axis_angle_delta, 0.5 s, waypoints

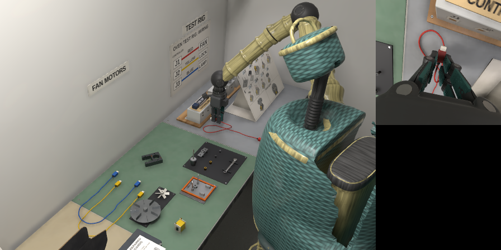R 693 -306 66, 0 0 -100, 24 -97 0, 15. Base. Camera -414 1018 1276, 57 -57 -59, -70 -71 1

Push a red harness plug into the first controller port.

position: 3.0 0.7 -0.1; rotation: 0.32 0.16 0.93 0.1; gripper: 0.0
base: 0.0 0.0 0.0
